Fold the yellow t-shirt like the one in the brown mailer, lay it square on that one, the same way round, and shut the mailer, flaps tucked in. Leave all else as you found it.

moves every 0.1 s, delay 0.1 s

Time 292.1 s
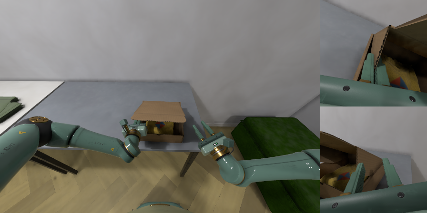C545 R546603327457494590587469540039e625562267 L471619346502526596599485502003e406570293 E500545

R495493498510486491500e507493492
R495493497509486492500e506490495
R495494497509486492500e505491496
R495494497510487492503e504492498
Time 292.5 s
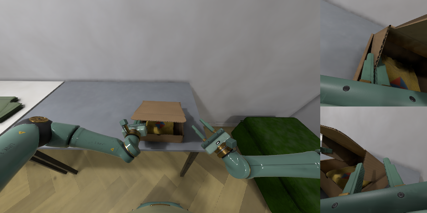C545 R544601326441489580575455549039e628559265 L471619346502526596599485502003e406570293 E500545

R495494497510487492500e503493498
R495494497510486491500e503491499
R495494496509486491500e502491500
R495494496509486492500e501491502
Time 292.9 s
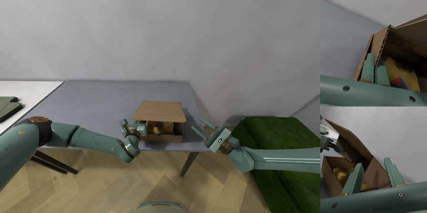C545 R542599325425487565558439554042e629555264 L471619347502526596599485502003e406570293 E500545

R495495497510486492500
R495496497510486491500
R495495496510487491503
R496495496509487492500
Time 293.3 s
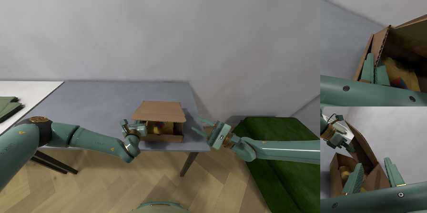C545 R540597324413490547538425554043e628551267 L471619347502526596599485502003e406570293 E500545

R497495496509486492500
R497496496509486491500
R497496496510486491500
R497496496510486492500
